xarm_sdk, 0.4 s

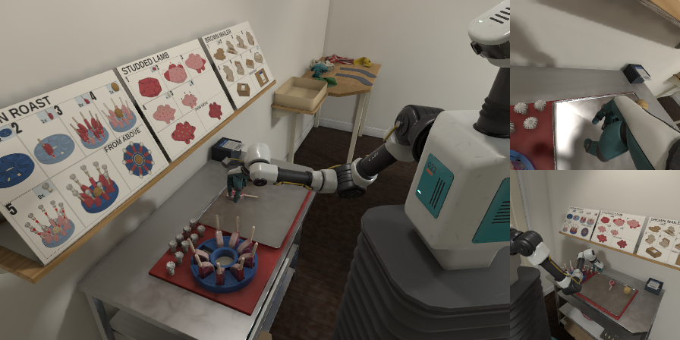R 456 -465 135, 15 18 -97, 34 -93 -12, 17, tips 15 24 124, 15 70 125, 6 44 74, -10 40 66, -21 39 59. Base. Camera 507 515 884, -11 -83 -54, -99 11 3
arm.set_servo_cartesian([456.5, -465.2, 134.6, -173.1, -11.8, 18.8])
arm.set_gripper_position(154)
arm.move_thumb(15.1, 24.4, 124.5)
arm.move_index(15.2, 69.7, 125.3)
arm.move_middle(6.4, 43.8, 74.4)
arm.move_ring(-9.6, 40.5, 66.2)
arm.move_little(-21.2, 39.3, 59.1)
base.move(0.0, 0.0, 0.0)

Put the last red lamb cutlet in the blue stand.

arm.set_servo_cartesian([392.8, -552.8, 103.5, -175.3, -24.8, -7.9])
arm.set_gripper_position(153)
arm.move_thumb(15.2, 23.9, 124.5)
arm.move_index(15.2, 68.5, 125.3)
arm.move_middle(6.3, 43.9, 74.6)
arm.move_ring(-9.7, 40.5, 66.4)
arm.move_little(-20.9, 39.3, 59.1)
base.move(0.2, -0.1, 0.0)
